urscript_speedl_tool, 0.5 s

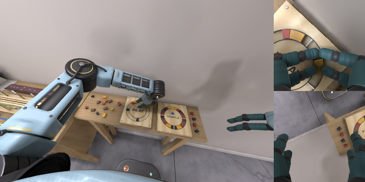R 407 338 95, -1 100 0, -82 -1 57, 112, tips 19 -66 131, 19 66 131, -19 66 131, -19 -66 131. L 50 515 356, -20 93 32, 85 1 53, 0, tips 19 6 109, 19 -7 108, -19 -12 109, -19 12 109. Base. Camera 546, 0 75 66, 100 0 0

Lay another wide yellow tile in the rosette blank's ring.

speedl(in_tool([0.000, 0.000, 0.000, 0.00, 0.00, 0.00]), a=5) # right
rq_move(0) # right
set_thumb([0.000, 0.000, 0.000]) # right
set_index([0.000, 0.000, 0.000]) # right
set_middle([0.000, 0.000, 0.000]) # right
set_ring([0.000, 0.000, 0.000]) # right
speedl(in_tool([-0.004, -0.004, 0.012, 0.00, 0.00, 0.00]), a=5) # left
rq_move(255) # left
set_thumb([0.000, 0.000, 0.000]) # left
set_index([0.000, 0.000, 0.000]) # left
set_middle([0.000, 0.000, 0.000]) # left
set_ring([0.000, 0.000, 0.000]) # left
set_base([0.000, 0.000, 0.000])
